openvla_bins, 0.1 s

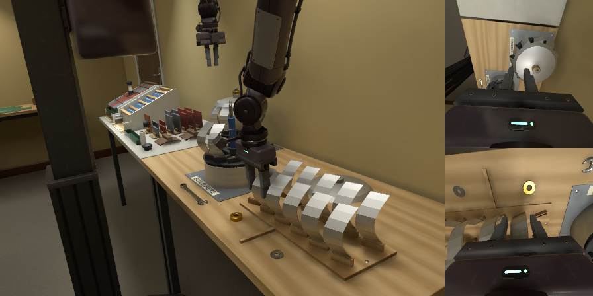R 91 101 817, 12 94 33, -46 -24 85, 48. L -39 -350 1350, 8 96 28, 88 -20 42, 22. Base. Camera 1183, -8 -95 -29

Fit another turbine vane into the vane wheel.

128 130 129 128 128 128 51 128 128 128 128 128 128 50 128 128 128
